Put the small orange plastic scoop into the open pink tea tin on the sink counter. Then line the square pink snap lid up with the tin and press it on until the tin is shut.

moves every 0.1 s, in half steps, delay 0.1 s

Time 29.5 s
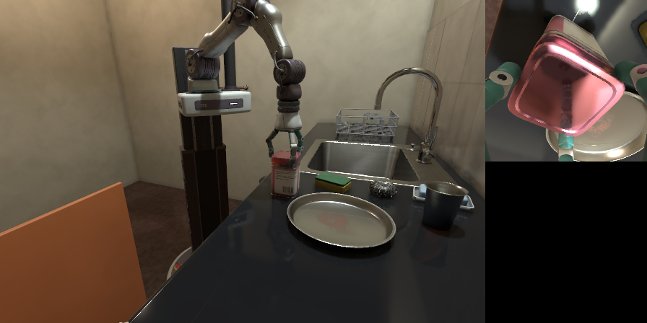C518 R530550417500600500591500459083t500453623i542524623m458524623e505447444

R498508502i463480490m537481490
R498512502i463480490m536481490
R496514502i463480490m536481490
R496516502i463480490m536481490
R498520500i463480491m537481490
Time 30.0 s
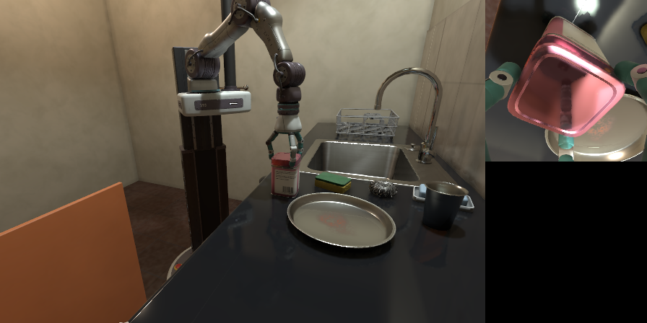C518 R530552417500600500591500459083t500453623i542524623m458524623e506448444

R498520500
R498520500
hold
R498518500
R496510500
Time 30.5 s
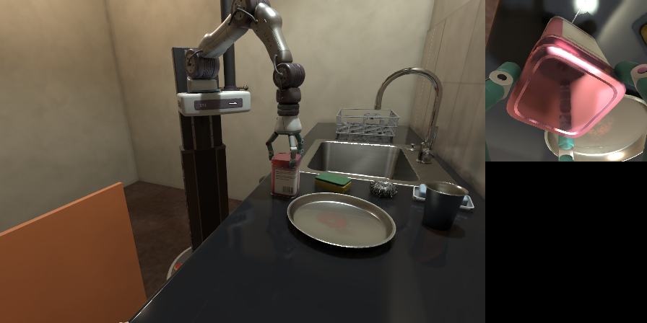C518 R530552417500600500591500458083t500453623i542524623m458524623e506449443

R496500500
R498492500
R498486500
R496484500
R494488503
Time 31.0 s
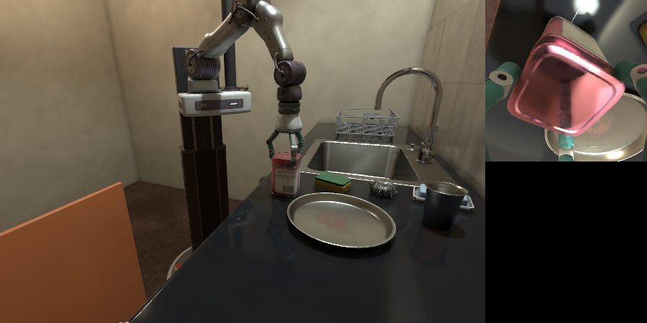C518 R530550417500600500591500459083t500453623i542524623m458524623e506448444

R496492502
hold
hold
hold
R496502500
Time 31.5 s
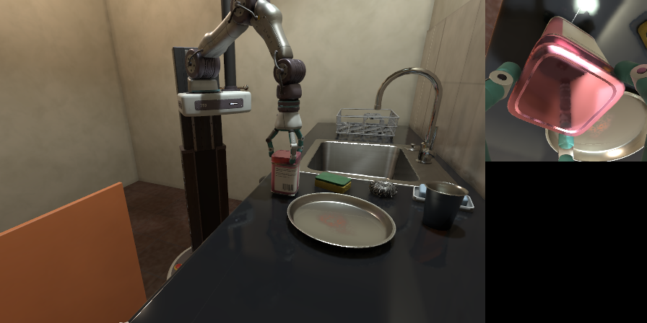C518 R530550417500600500591500459083t500453623i542524623m458524623e505447444

R496508502
R498508502
R498504502t500518499i472484495m528484495
R498500500t500506500i490494500m510494500
Rt500499500i501500500m499500500
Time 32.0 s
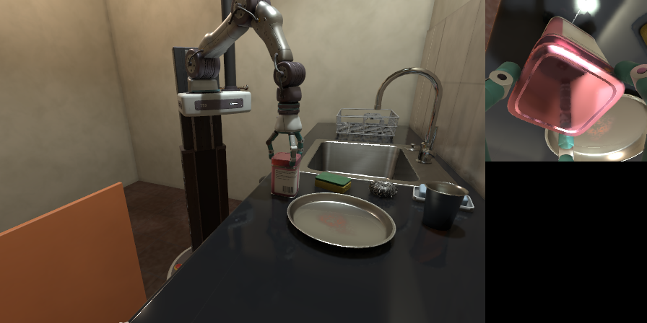C518 R530551417500600500591500459083t500453624i543525623m458524623e506448444

Rt500497500i503502500m497501500
Rt500495500i504502500m496502500
Rt500490499i508505500m492505500
Ri506504500m494504500
Rt500495500i503502500m496502500
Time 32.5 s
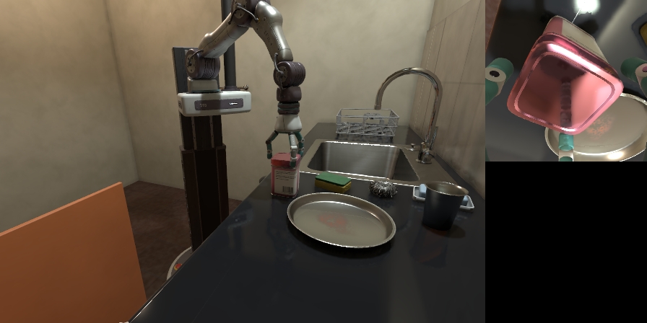C518 R530551417500600500591500459098t500445623i549528623m452528623e506448444

Rt500499500
hold
R496496502
R496482502
R496464502
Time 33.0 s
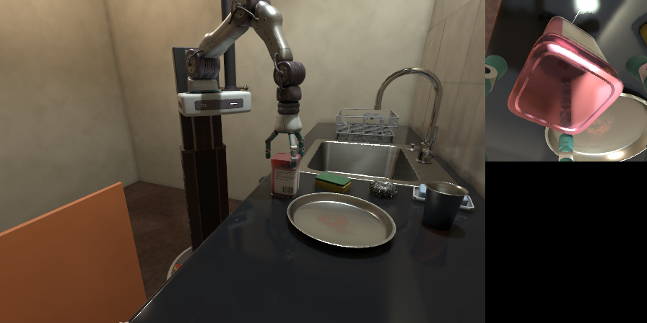C518 R530551418500600500591500459103t500442623i551529623m450529623e506448444

R493446505
R489436509
R480436520
R473440527
R473452527
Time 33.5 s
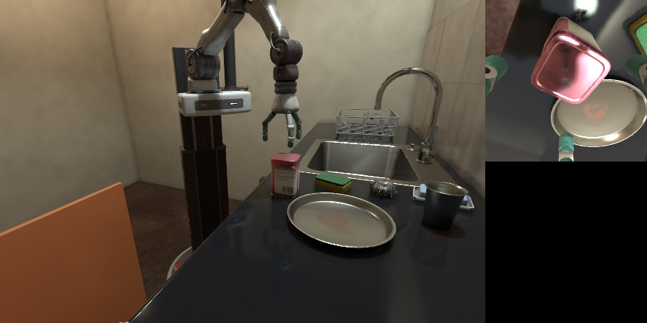C518 R527536420500600500591500459103t500442623i550529623m450529623e502437448

R479464523
R488482514
R495494505
hold
hold
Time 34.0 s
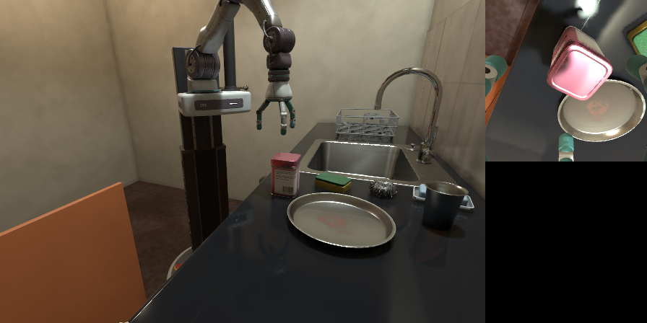C518 R524530424500600500591500459103t500442623i550529623m450529623e498430453

hold
hold
hold
hold
hold
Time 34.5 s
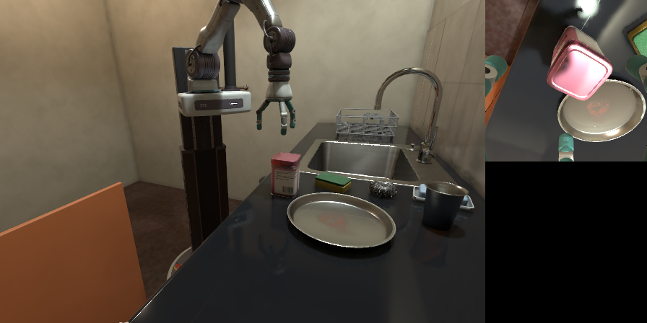C518 R524530424500600500591500459103t500442623i550529623m450529623e498430453

hold
hold
hold
hold
hold
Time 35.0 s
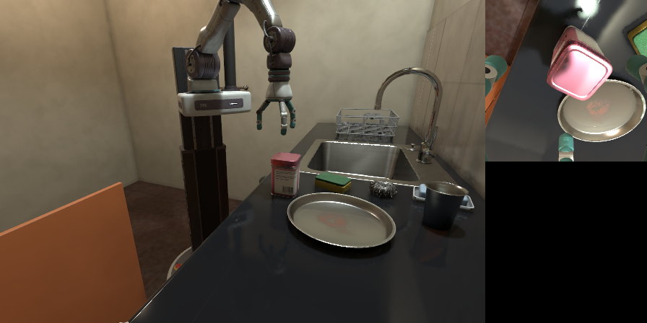C518 R524530424500600500591500459103t500442623i550529623m450529623e498430453

hold
hold
hold
hold
hold
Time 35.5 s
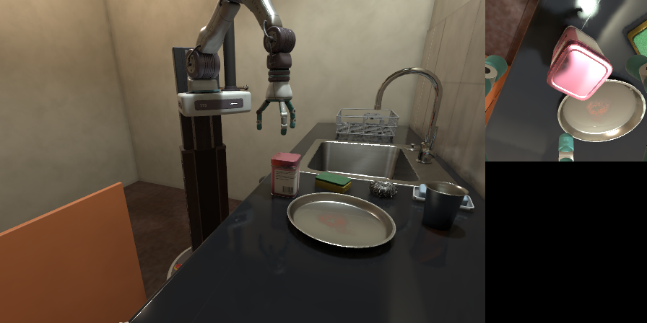C518 R524530424500600500591500459103t500442623i550529623m450529623e498430453

done
